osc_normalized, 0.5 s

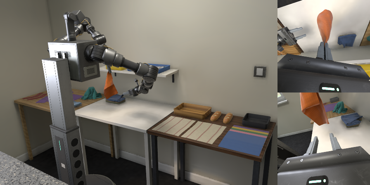R 466 -107 1019, -8 95 -31, 100 9 0, 39. L 442 48 1202, 20 -7 -98, 35 94 0, 2. Base. Camera -1066 -1552 1645, 73 62 -29, 63 -77 -6

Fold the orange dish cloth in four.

[0.021, 0.081, 0.028, -0.051, -0.014, 0.069, 0.38, 0.003, 0.010, -0.002, 0.001, 0.008, -0.502, 1.00, 0.000, 0.000, 0.000]
